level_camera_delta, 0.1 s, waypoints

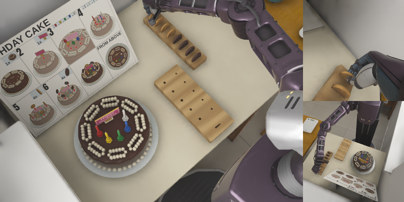R -1 948 749, 11 99 11, -65 -2 76, 3, tips 13 31 104, 20 47 105, 5 47 105, -8 34 51, -18 33 46. Base. Camera 991, -1 92 40, 100 1 0

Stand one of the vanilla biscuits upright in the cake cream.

R500485500500500500497t501507498i500497499m500497498r500500499l500500499 B500500500
